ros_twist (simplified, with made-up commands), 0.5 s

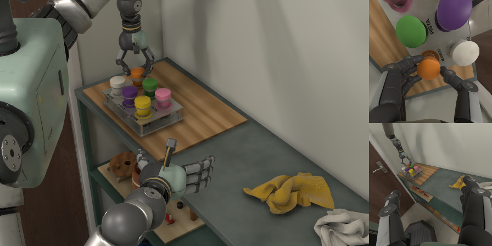R 386 -43 318, 15 94 -30, 97 -19 -13, 126, tips 0 -75 145, 23 74 147, 0 74 147, -23 74 147. L 205 671 118, 3 -3 -100, -98 -18 -3, 43, tips 0 27 144, 23 -23 146, 0 -33 147, -23 -24 145. Base. Camera 481 -1030 1122, -6 81 -58, 100 6 -2

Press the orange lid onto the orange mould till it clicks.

right_twist: {linear: {x: 0.000, y: 0.000, z: 0.000}, angular: {x: 0.00, y: 0.00, z: 0.00}}
right_gripper: {position: 0.126}
right_thumb: {thumb_x: 0.000, thumb_y: 0.000, thumb_z: 0.000}
right_index: {index_x: 0.000, index_y: 0.000, index_z: 0.000}
right_middle: {middle_x: 0.000, middle_y: 0.000, middle_z: 0.000}
right_ring: {ring_x: 0.000, ring_y: 0.000, ring_z: 0.000}
left_twist: {linear: {x: -0.001, y: -0.001, z: -0.015}, angular: {x: 0.00, y: 0.00, z: 0.00}}
left_gripper: {position: 0.028}
left_thumb: {thumb_x: 0.000, thumb_y: 0.000, thumb_z: 0.000}
left_index: {index_x: 0.000, index_y: 0.000, index_z: 0.000}
left_middle: {middle_x: 0.000, middle_y: 0.000, middle_z: 0.000}
left_ring: {ring_x: 0.000, ring_y: 0.000, ring_z: 0.000}
cmd_vel: {linear: {x: 0.000, y: 0.000}, angular: {z: 0.000}}
